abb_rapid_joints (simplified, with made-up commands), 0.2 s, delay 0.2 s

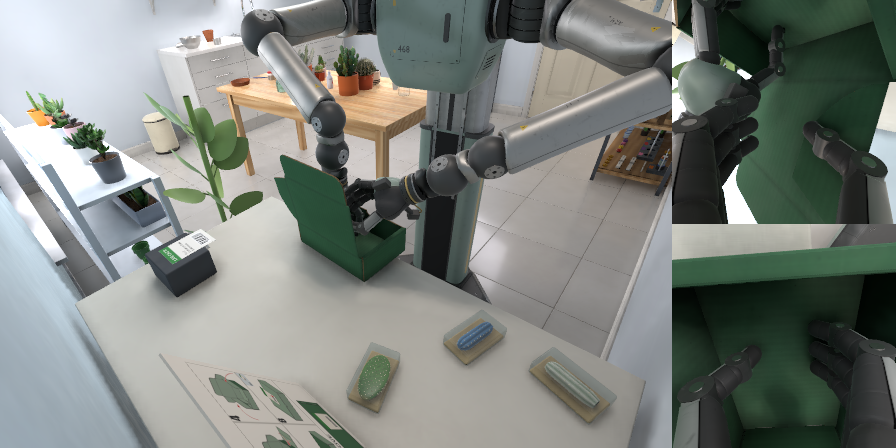R joints 92 9 -123 96 -58 -1 0, 465 -29 820, 0 0 -100, -100 8 0, 46, tips 0 -32 144, 23 31 146, 0 32 146, -23 34 146. L joints 77 57 -110 115 -7 2 -1, 516 53 944, 32 -80 -50, 79 52 -33, 44, tips 0 28 144, 23 -33 146, 0 -34 146, -23 -33 146. Torso joints 770. Base. Camera 999 487 1386, -58 -57 -58, -66 75 -9
T_ROB_R: MoveAbsJ [92.3,9.1,-122.6,95.7,-57.6,-0.7,0.4], v10, fine, tool0;
T_ROB_R: g_MoveTo 46.5;
T_ROB_R: Set_thumb [0.0,-31.8,144.4];
T_ROB_R: Set_index [23.0,31.4,146.1];
T_ROB_R: Set_middle [0.0,32.3,146.1];
T_ROB_R: Set_ring [-23.0,33.9,146.0];
T_ROB_L: MoveAbsJ [76.9,57.4,-109.6,115.0,-7.4,1.8,-0.8], v10, fine, tool0;
T_ROB_L: g_MoveTo 44.0;
T_ROB_L: Set_thumb [0.0,28.1,143.9];
T_ROB_L: Set_index [23.0,-33.2,146.4];
T_ROB_L: Set_middle [0.0,-33.6,146.4];
T_ROB_L: Set_ring [-23.0,-33.3,146.4];
Set_torso [770.1];
Set_base [0.0,0.0,0.0];

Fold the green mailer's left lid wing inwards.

T_ROB_R: MoveAbsJ [91.4,9.0,-123.1,95.1,-57.0,-0.9,-0.1], v20, fine, tool0;
T_ROB_R: g_MoveTo 48.7;
T_ROB_R: Set_thumb [0.0,-34.1,144.5];
T_ROB_R: Set_index [23.0,32.1,146.0];
T_ROB_R: Set_middle [0.0,32.9,146.8];
T_ROB_R: Set_ring [-23.0,34.4,146.2];
T_ROB_L: MoveAbsJ [77.0,56.1,-109.0,113.1,-7.7,2.7,-0.3], v40, fine, tool0;
T_ROB_L: g_MoveTo 49.5;
T_ROB_L: Set_thumb [0.0,34.3,145.1];
T_ROB_L: Set_index [23.0,-33.6,146.2];
T_ROB_L: Set_middle [0.0,-33.3,146.3];
T_ROB_L: Set_ring [-23.0,-33.3,146.3];
Set_base [0.1,0.1,0.0];
